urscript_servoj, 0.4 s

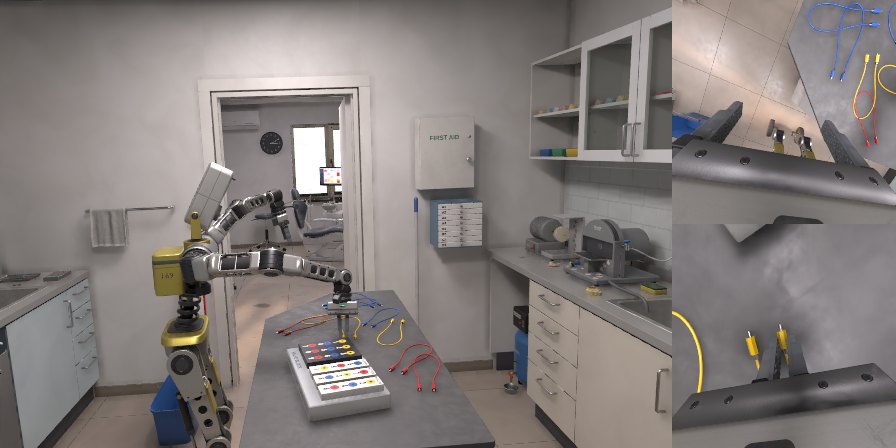R joints 98 27 -124 57 -79 78 -52, 566 -308 14, -5 -26 -96, -98 20 0, 11. L joints 132 55 -102 108 109 -96 57, 417 241 287, 24 0 -97, 8 -100 2, 110. Torso joints 473. Base. Camera 270 -1954 679, 17 97 -15, 98 -17 -4
servoj([1.7064, 0.4779, -2.1729, 0.9994, -1.3769, 1.3569, -0.9037]) # right
rq_move(230) # right
servoj([2.3012, 0.9577, -1.7763, 1.8802, 1.8944, -1.6741, 0.9954]) # left
rq_move(0) # left
set_torso([0.473])
set_base([0.000, 0.000, 0.0000])

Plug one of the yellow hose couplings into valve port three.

servoj([1.7399, 0.4938, -2.1671, 1.0243, -1.3750, 1.3779, -0.9026]) # right
rq_move(255) # right
servoj([2.3029, 0.9592, -1.7755, 1.8816, 1.8954, -1.6753, 0.9960]) # left
set_base([0.000, 0.000, -0.0001])
